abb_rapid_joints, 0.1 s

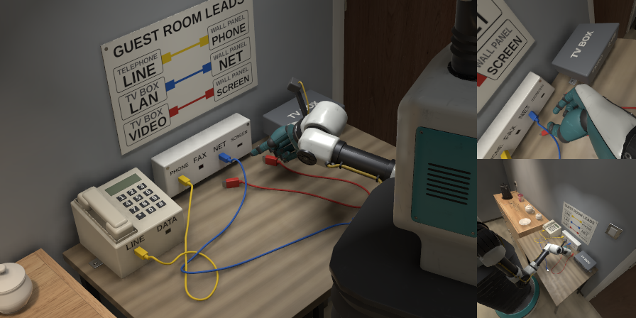R joints 2 15 98 -3 -53 116, 530 -344 84, 77 40 -51, 18 -89 -43, 8, tips 15 30 124, 15 63 125, 7 44 74, -10 40 66, -22 39 59. Torso joints 389. Base. Camera -204 886 1070, 44 -69 -57, -86 -50 -7
MoveAbsJ [1.8,14.9,98.0,-2.9,-52.9,116.5], vmax, fine, tool0;
g_MoveTo 8.2;
Set_thumb [15.3,30.3,124.2];
Set_index [15.3,63.3,125.2];
Set_middle [6.6,43.7,74.4];
Set_ring [-10.1,40.4,65.9];
Set_little [-21.6,39.3,59.3];
Set_torso [389.0];
Set_base [0.0,0.0,0.0];

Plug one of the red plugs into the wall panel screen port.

MoveAbsJ [-0.4,14.3,97.8,-7.1,-44.2,105.5], vmax, fine, tool0;
g_MoveTo 8.6;
Set_index [15.1,64.1,125.2];
Set_ring [-10.1,40.0,66.6];
Set_little [-21.4,39.3,59.5];
Set_base [-0.1,0.0,0.0];
